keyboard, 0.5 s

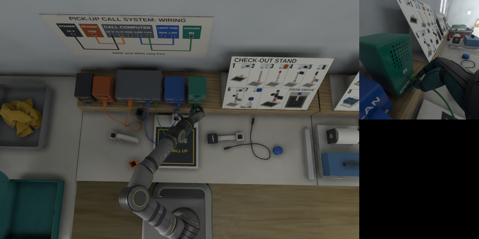R 81 1180 326, -6 69 72, 100 0 8, 0, tips 14 31 104, 14 47 105, 6 37 53. Base. Camera 1314, 0 98 22, 100 0 0

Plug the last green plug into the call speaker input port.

> a7 w14 k1 thumb 1 8 -7 index 2 -7 -8
